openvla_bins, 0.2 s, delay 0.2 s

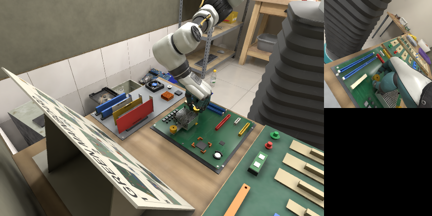R 118 1 660, -2 78 62, 94 22 -26, 7, tips 15 32 124, 15 63 125, 6 45 63, -10 43 56, -22 42 51. Base. Camera 441, 1 -78 -62

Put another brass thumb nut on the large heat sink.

128 128 128 128 183 173 0 128 128 128 128 128 128 128 128 128 128 128 128 128 128 128 128 128 128
